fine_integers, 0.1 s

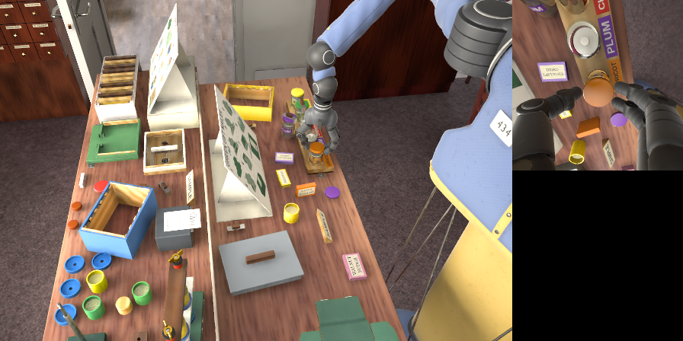R 151 -644 888, -1 -1 -100, -83 56 0, 53, tips 0 -38 176, 15 37 178, -15 37 178. Base. Camera 810 343 1956, -27 -64 -72, -92 39 0
15124,-64448,88806,14708,-27639,67,5291,0,-3833,17633,1517,3731,17782,-1517,3683,17771,0,0,0

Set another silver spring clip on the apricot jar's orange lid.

15151,-64432,89881,14703,-27633,59,5333,0,-3797,17633,1517,3778,17780,-1517,3674,17769,1,0,-3
